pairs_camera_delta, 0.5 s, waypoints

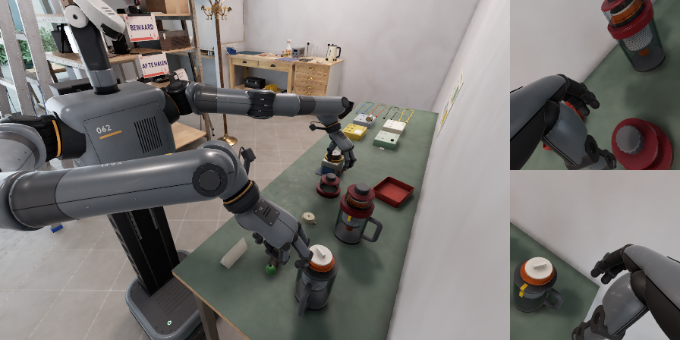R 49 156 465, 8 76 64, 86 28 -43, 76, tips 17 1 124, 28 92 125, 6 93 124, -13 40 67. L 356 -32 997, 3 83 56, -63 -42 65, 67, tips 17 -5 124, 27 -89 125, 6 -89 125, -13 -41 67. Camera 686, 0 -83 -56

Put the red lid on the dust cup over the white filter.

R: position x=+0 y=+1 z=+0 rotation rx=-0.2 ry=-0.6 rz=-0.3 grip=+1 thumb thumb_x=+0 thumb_y=+0 thumb_z=+0 index index_x=+0 index_y=-1 index_z=+0 middle middle_x=+0 middle_y=+0 middle_z=+1 ring ring_x=+0 ring_y=+0 ring_z=-1 | L: position x=-1 y=+7 z=+11 rotation rx=+0.0 ry=-4.0 rz=-1.7 grip=+1 thumb thumb_x=+0 thumb_y=+1 thumb_z=+0 index index_x=+0 index_y=+0 index_z=+0 middle middle_x=+0 middle_y=+0 middle_z=+0 ring ring_x=+0 ring_y=+0 ring_z=+0
